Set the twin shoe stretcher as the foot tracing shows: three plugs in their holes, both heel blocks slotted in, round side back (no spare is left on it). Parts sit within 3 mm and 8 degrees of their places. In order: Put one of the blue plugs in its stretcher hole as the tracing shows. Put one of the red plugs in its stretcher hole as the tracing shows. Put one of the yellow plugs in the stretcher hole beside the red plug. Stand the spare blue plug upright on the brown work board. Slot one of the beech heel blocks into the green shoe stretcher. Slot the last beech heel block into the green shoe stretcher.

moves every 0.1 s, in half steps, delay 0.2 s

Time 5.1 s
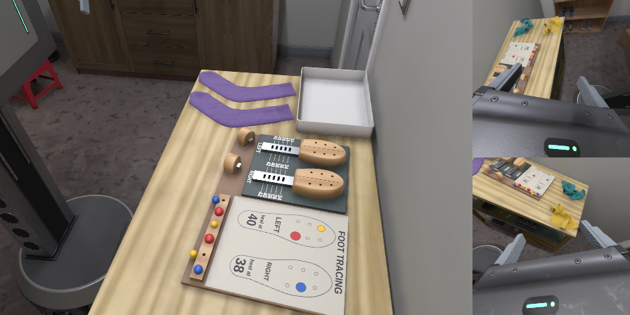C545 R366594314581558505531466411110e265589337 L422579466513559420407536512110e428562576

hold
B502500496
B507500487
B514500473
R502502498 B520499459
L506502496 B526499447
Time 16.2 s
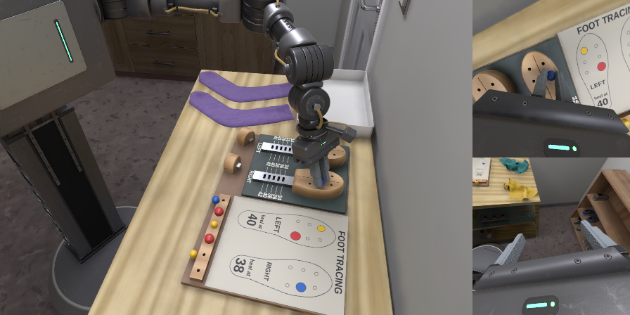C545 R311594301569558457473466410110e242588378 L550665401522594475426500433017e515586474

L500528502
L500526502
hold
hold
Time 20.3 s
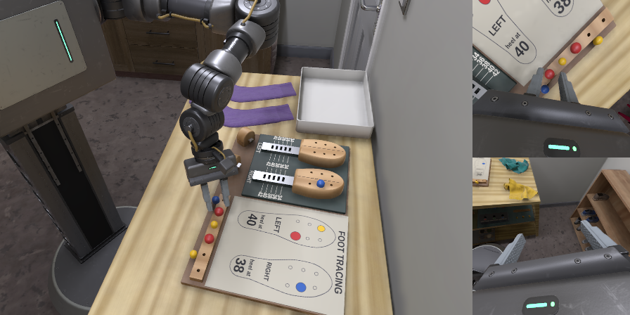C545 R311594301569558457473466410110e242588378 L486670386511595469405500467031e511588456

L502522502
L500514500
L500506500
hold
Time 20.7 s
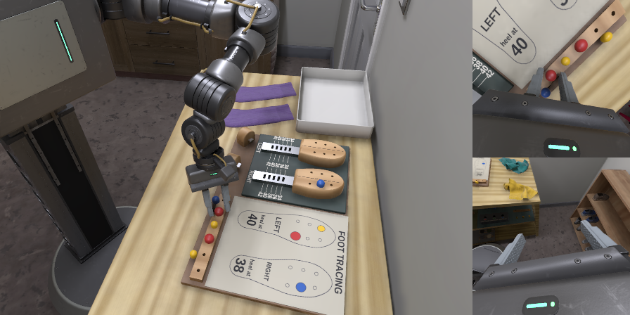C545 R311594301569558457473466410110e242588378 L487674386511595469405500467031e511591457

L500502500
L500502500500500500469
hold
hold
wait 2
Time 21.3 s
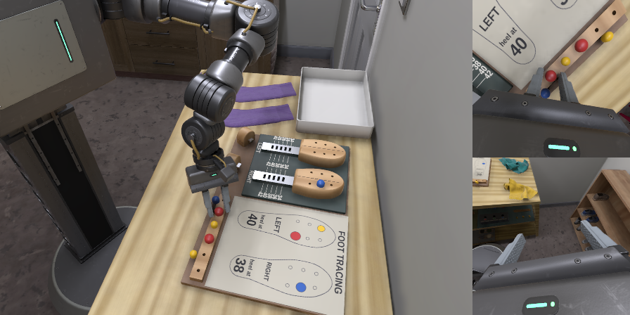C545 R311594301569558457473466410110e242588378 L487675386511595469405500467031e511592457

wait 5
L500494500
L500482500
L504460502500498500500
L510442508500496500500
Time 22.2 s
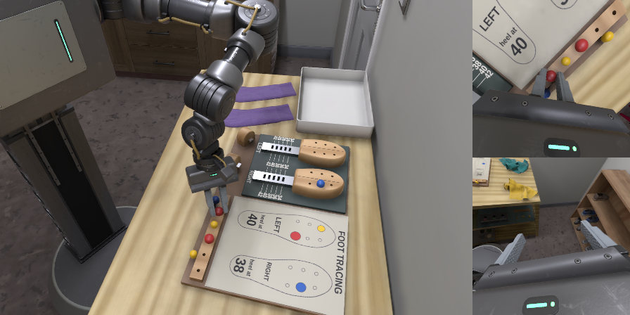C545 R311594301569558457473466410110e242588378 L487674386511595469405500467020e511591457

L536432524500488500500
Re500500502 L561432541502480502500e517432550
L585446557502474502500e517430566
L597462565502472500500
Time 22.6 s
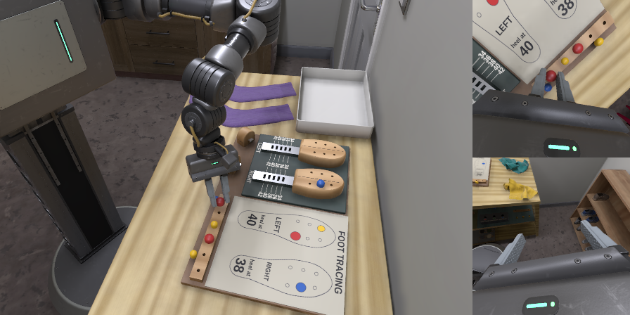C545 R311594301569558457473466410110e242588378 L489664388512594469407500464021e512585459

L601478569502472500500
L605486571502472500500
L605492571500472500500
L603496569500472498500
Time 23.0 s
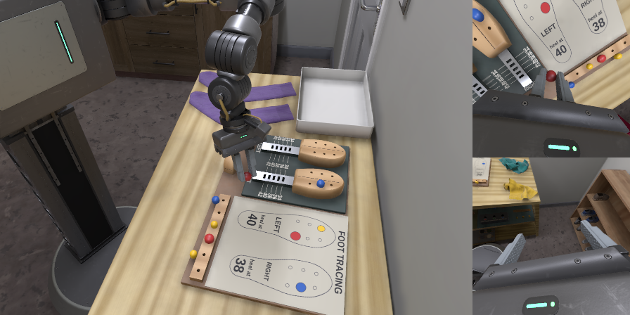C545 R311594301569558457473466410110e242588378 L507656400516595473415500448020e515575474

L603496569500472498500e501498568
L605496571500472498500e499496562
L605500571498472498500e497498558
L599510569498474498500
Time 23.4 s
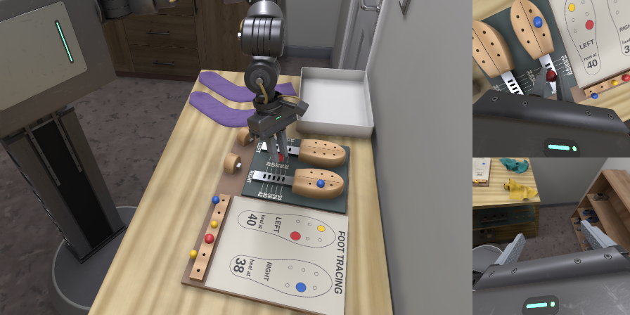C545 R311594301569558457473466410110e242588378 L527655414521595477426500433020e516575489

L585522557498482498500
L563532543500490500500
L536534522
L514526508
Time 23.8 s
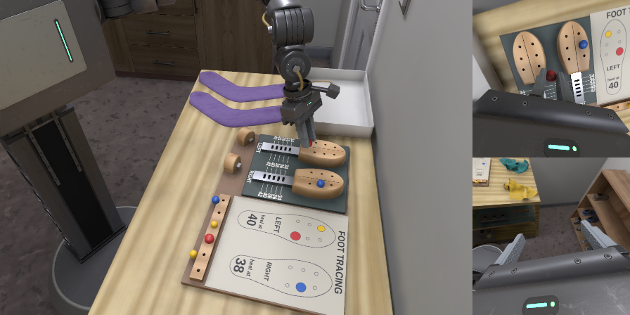C545 R311594301569558457473466410110e242588378 L546656427525595480438500421020e515576499

L500516500500500498500
L498506500
hold
L500502500
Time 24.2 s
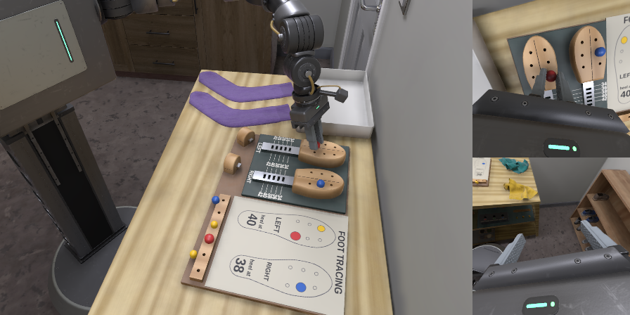C545 R311594301569558457473466410110e242588378 L551662430526595480439500420020e515579500

hold
hold
hold
L500502500
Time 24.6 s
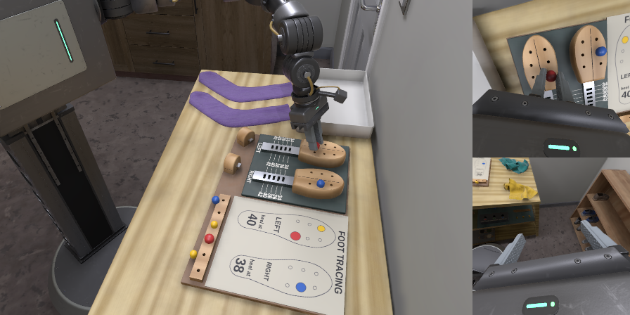C545 R311594301569558457473466410110e242588378 L551662430526595480439500420020e515579500

L500508498
L500512498
L500514500
L500512500
L500512502
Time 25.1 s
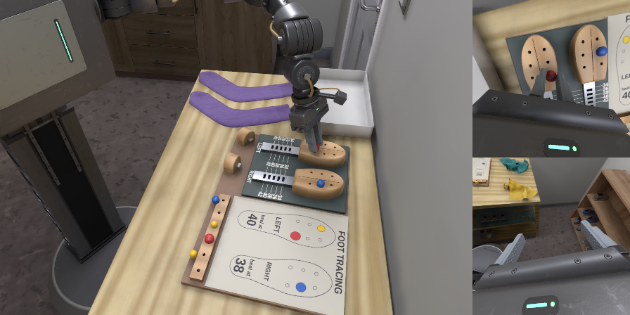C545 R311594301569558457473466410110e242588378 L551664430526595480439500420020e515580499

L500510500
hold
hold
L500512500
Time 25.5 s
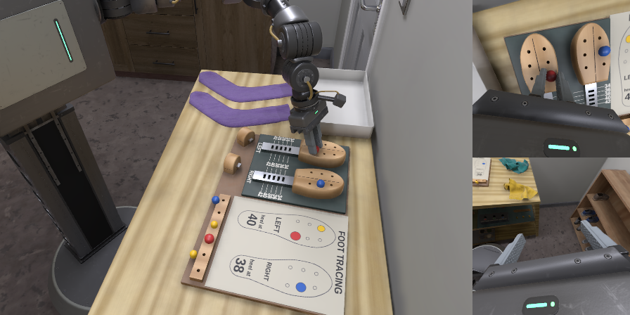C545 R311594301569558457473466410110e242588378 L551665430526594480440500420020e515581499

L500520500
L500526500
L500528500
L500530500
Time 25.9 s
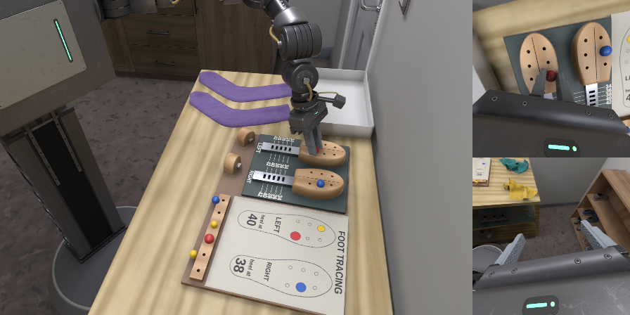C545 R311594301569558457473466410110e242588378 L551667430527594480440500420020e515582499

L500534500
hold
hold
hold
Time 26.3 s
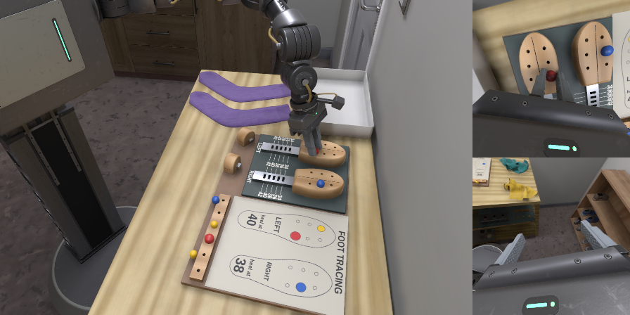C545 R310594301570558457473466410110e242588378 L550667430528594480440501420020e515582499

L500518502500500502510
L500502502500500500509
L500498500
hold
hold
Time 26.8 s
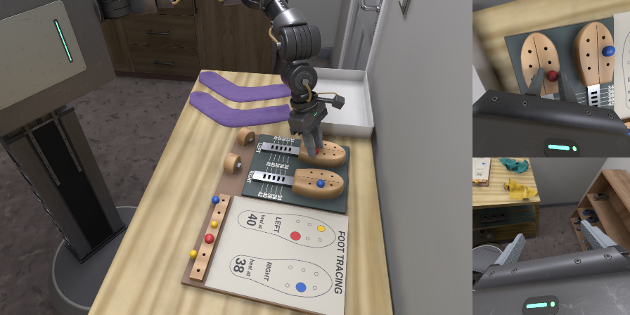C545 R311594301569558457473466410110e242588378 L551667431528594480440501420029e515582500

L498498500
hold
hold
hold
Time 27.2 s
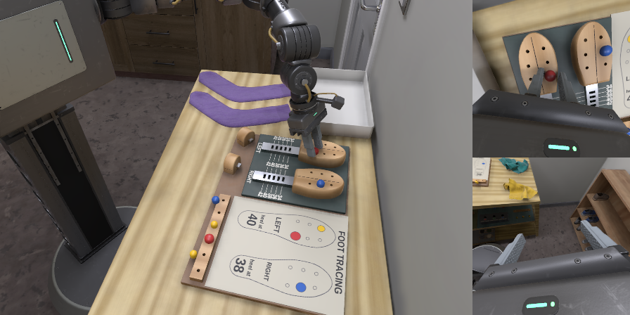C545 R311594301569558457473466410110e242588379 L550667430528594480440501420029e515582500

hold
hold
L500488500
L498474498
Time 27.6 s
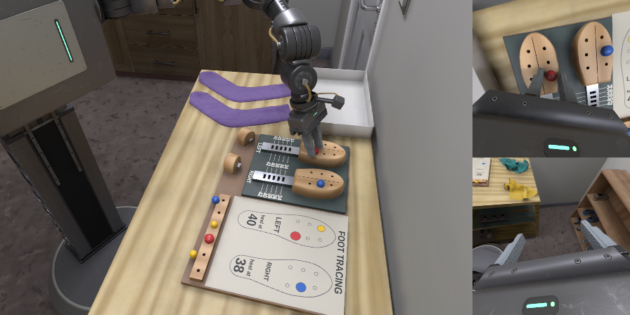C545 R311594301569558457473466410110e242588378 L550667430528594480440501420029e515582500

L482458486500504500500
L460450469502510500496
L435456445502518502500
L417474431502524502500
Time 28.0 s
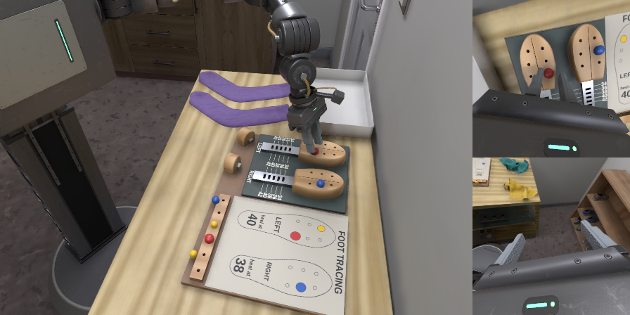C545 R311594301569558457473466410110e242588378 L547660428527594479437501422029e515579499

L405490423502528502500
L403498423502528502500
L403504425502528502500
L403504425502528502500
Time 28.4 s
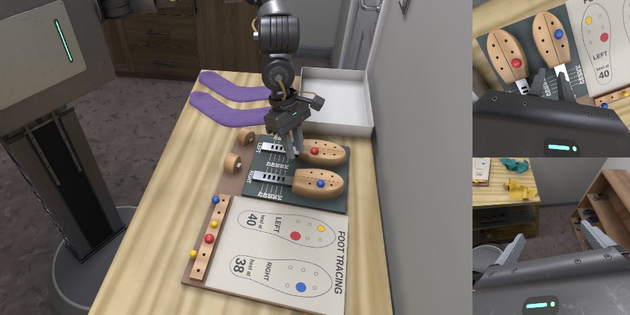C545 R311594301569558457473466410110e242588378 L532656415523594477426501432025e516577492

L401504423500528502500e493496420
L403502421500528502500
L403504423500528502500
L403504423498528500500
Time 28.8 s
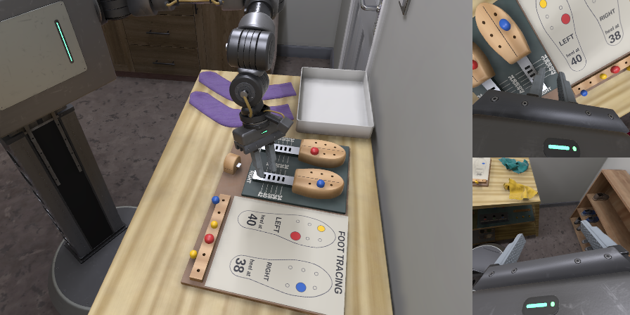C545 R311594301569558457473466410110e242588378 L511657398517595473414501449025e515577473

L403514425498528500500
L407520427498528500500
L421534437498522502500
L439542451498514500500
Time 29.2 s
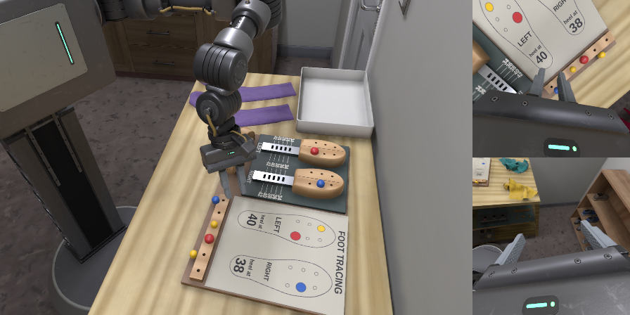C545 R311594301569558457473466410110e242588378 L493659383511595470406501467025e511579456

L464542472500508500500
L484532488
L498518498
L500508502
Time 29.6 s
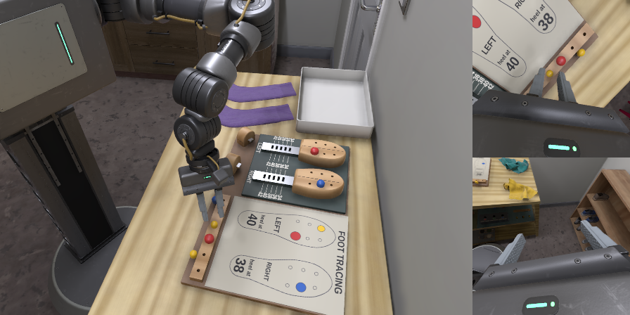C545 R311594301569558457473466410110e242588378 L484666376509595469404500473025e508584448

hold
L500502502
hold
hold
hold
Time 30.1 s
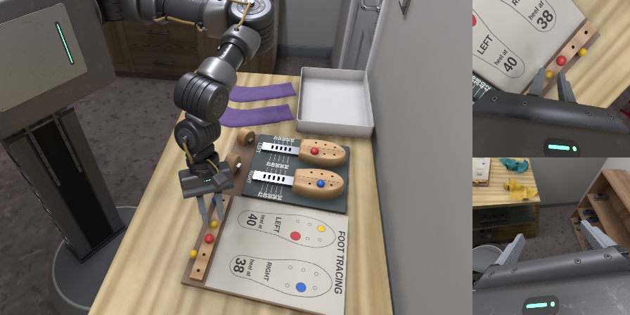C545 R311594301569558457473466410110e242588378 L484668376509595469404500473025e508585448

L500510502
L500520504
L502528504
L502528502498498500500
L500524500
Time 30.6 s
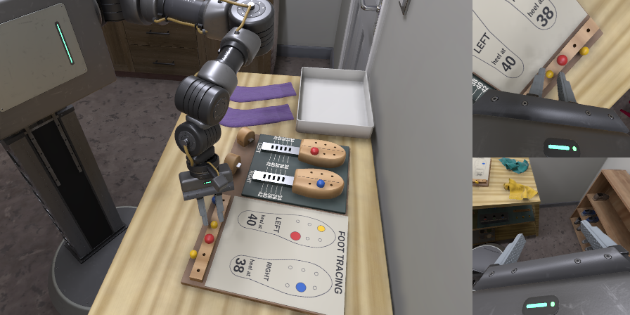C545 R311594301569558457473466410110e242588378 L484671376509595469404500473025e508588448

L498516500
L500506500
hold
L500502500
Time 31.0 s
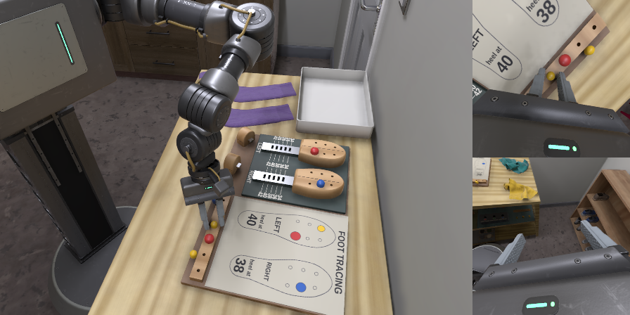C545 R311594301569558457473466410110e242588378 L484675377509594468404500472025e508590448

L500502500500500500475
hold
hold
hold
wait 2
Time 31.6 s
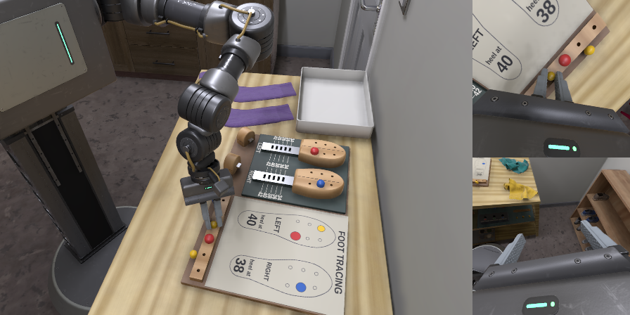C545 R311594301569558457473466410110e242588378 L484674377509594468404500472015e508591448

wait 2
L502494500
L502482500
L504462502
L510444506502498500500
L532434522502490502500
L557432541502484502500
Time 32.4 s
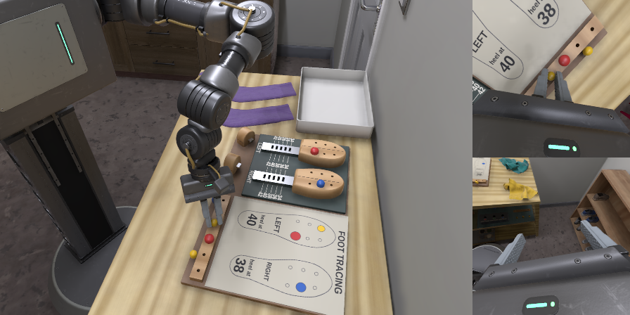C545 R311594301569558457473466410110e242588378 L485671377509594468404500472015e508588449

L581446557502478502500
L593462565502474500500
L597480569502474500500
L599488571502474500500e517486578
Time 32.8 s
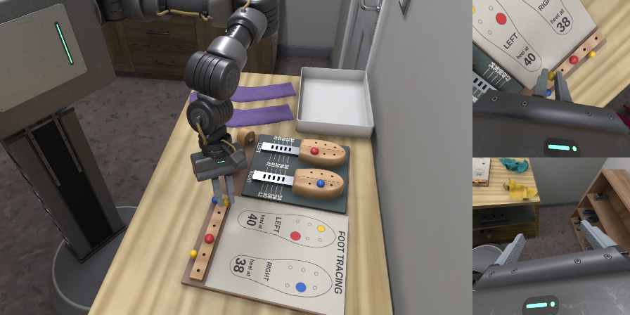C545 R311594301569558457473466410110e242588378 L494659383511595470407500464015e512580457

L601494571502474500500e515492580
L601494569500474500500e511494578
L601496571500474498500e507494570
L601500571500474498500
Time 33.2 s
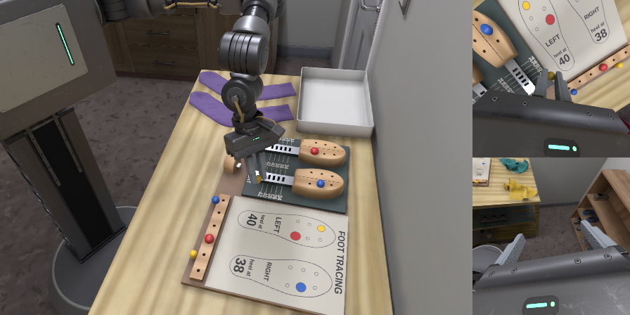C545 R311594301569558457473466410110e242588378 L516655399516595474416500446015e516577477

L601494569500474498500
L599494569500474498500
L601496569500474498500
L599498569498474498500
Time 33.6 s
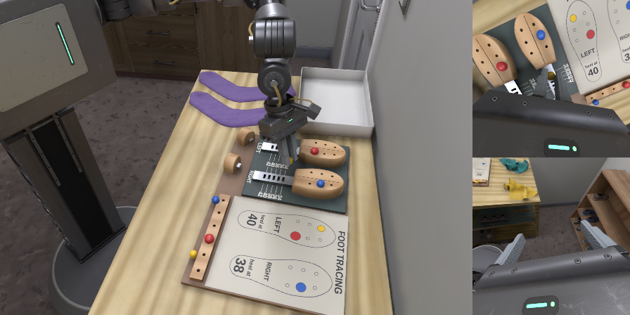C545 R311594301569558457473466410110e242588378 L535655413521595477427500432015e516577489

L599502569498474498500
L597508569498476498500
L581522557500484498500
L561534545500492498500
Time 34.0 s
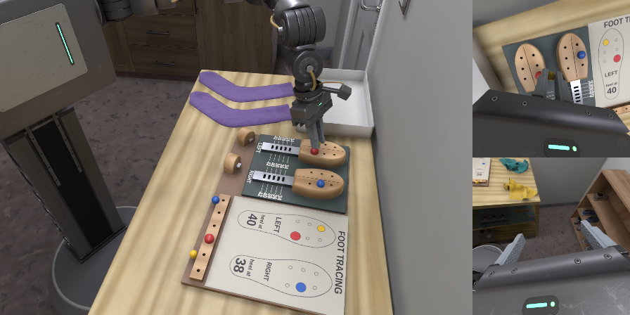C545 R311594301569558457473466410110e242588378 L552655425525595480438500421015e516578495

L536536524
L516528510
L502516500
hold
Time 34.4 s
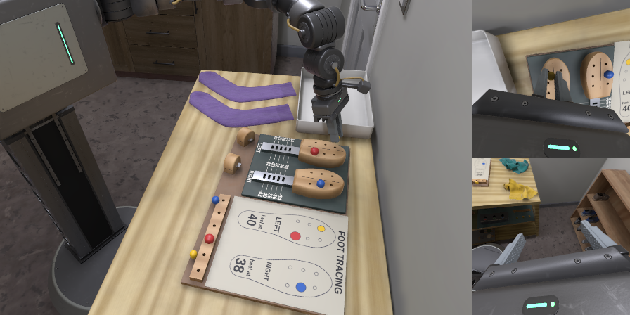C545 R311594301569558457473466410110e242588378 L565660435527595482444500417015e515581498

hold
L498500500
L500502500
hold
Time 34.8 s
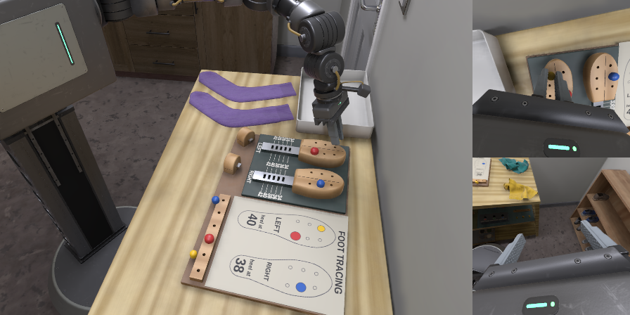C545 R311594301569558457473466410110e242588378 L565662435528594482444500417015e515582498

L500500500
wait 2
L500504500
L500508500
L500512500
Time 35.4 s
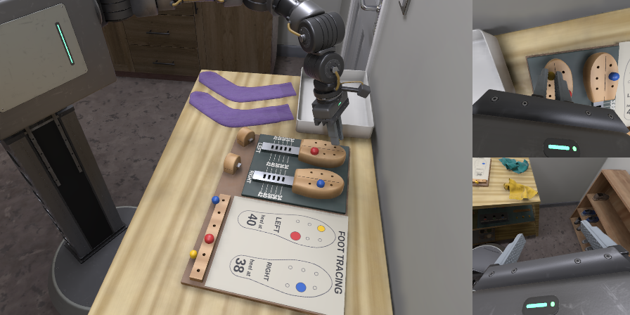C545 R311594301569558457473466410110e242588378 L565662435527594482444500417015e515582498

L500512500
L500512500
L500512500
L500510500
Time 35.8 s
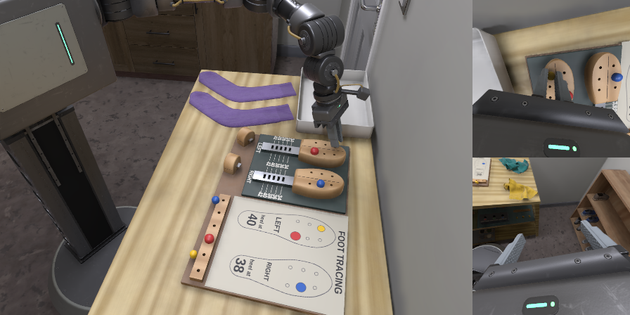C545 R311594301569558457473466410110e242588378 L565664435527594482444500417015e515583498

hold
hold
hold
L500510500e502498494
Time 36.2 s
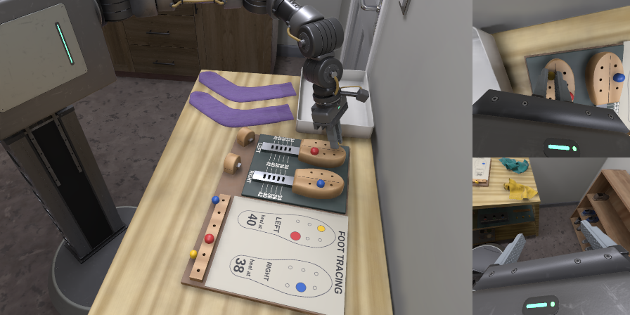C545 R311594301569558457473466410110e242588378 L565666435528594482444500417015e515584498

L500518500
L500522500
L500524500
L500522500
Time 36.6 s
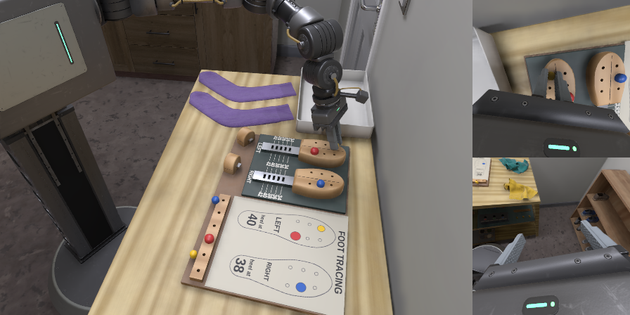C545 R311594301569558457473466410110e242588378 L565667435528594481444500417015e515584497

hold
hold
L500520502500500502510
L500510500500500502509
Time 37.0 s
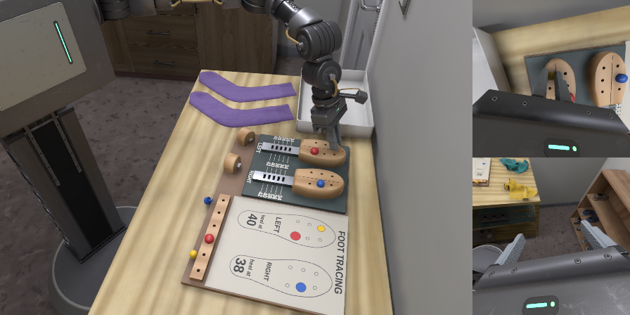C545 R311594301570558457473466410110e242588378 L565667435528594481444500417015e515584497

L500500500500500500500
L496498494
hold
L498498498
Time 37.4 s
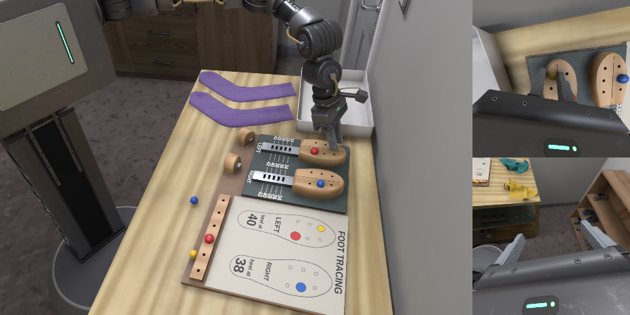C545 R311594301569558457473466410110e242588378 L565667435529594481444500417024e515584498

hold
hold
hold
hold
